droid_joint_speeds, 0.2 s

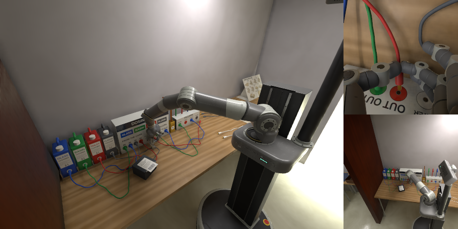R joints 45 73 -31 64 4 60 -86, 330 -623 42, -24 -8 -97, 97 1 -24, 0, tips 0 -10 157, 30 47 184, 0 7 163, -30 31 178. Torso joints 861. Base. Camera 816 269 841, -51 -71 -48, -81 59 -1

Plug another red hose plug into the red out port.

[0.08, 0.11, -0.03, -0.25, -0.02, 0.22, 0.08, 1.00, 0.000, 0.000, 0.000, 0.000, 0.000, 0.000, 0.000, 0.000, 0.000, 0.000, 0.000, 0.000, 0.000, 0.000, 0.000, 0.00]
